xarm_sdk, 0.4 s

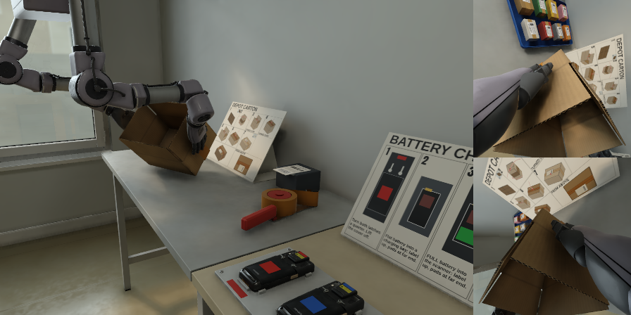R 380 -84 206, -18 97 -13, 66 2 -75, 29, tips 56 104 74, 30 142 98, 5 154 101, -20 143 99, -44 122 85. L 318 117 207, 40 -91 -13, -56 -35 75, 32, tips 56 -104 74, 30 -144 94, 5 -157 97, -20 -146 95, -44 -122 85. Base. Camera -230 -1187 434, 59 76 -26, 79 -61 1
right.set_servo_cartesian([380.0, -84.1, 206.5, -100.1, -40.5, 16.9])
right.set_gripper_position(258)
right.move_thumb(55.6, 103.7, 74.1)
right.move_index(30.1, 141.7, 98.4)
right.move_middle(5.0, 153.9, 101.3)
right.move_ring(-20.0, 143.4, 99.1)
right.move_little(-44.2, 121.8, 85.1)
left.set_servo_cartesian([318.0, 117.3, 206.5, 100.1, -40.5, 16.9])
left.set_gripper_position(281)
left.move_thumb(55.6, -103.8, 74.0)
left.move_index(30.5, -144.3, 94.4)
left.move_middle(5.0, -156.8, 97.3)
left.move_ring(-20.3, -146.2, 95.2)
left.move_little(-44.3, -122.0, 85.5)
base.move(0.0, 0.0, 0.0)

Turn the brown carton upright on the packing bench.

right.set_servo_cartesian([400.8, -72.3, 206.5, -98.0, -22.2, 19.7])
right.set_gripper_position(128)
right.move_thumb(56.2, 104.2, 74.2)
right.move_index(30.3, 139.5, 100.6)
right.move_middle(5.0, 147.2, 108.3)
right.move_ring(-20.0, 141.4, 101.1)
right.move_little(-44.4, 121.7, 85.0)
left.set_servo_cartesian([331.7, 116.3, 206.8, 97.9, -22.4, 19.9])
left.set_gripper_position(142)
left.move_index(30.4, -141.1, 97.9)
left.move_middle(5.0, -147.4, 108.0)
left.move_ring(-19.3, -142.3, 100.2)
left.move_little(-44.1, -122.1, 85.3)
base.move(0.0, -0.1, 0.0)
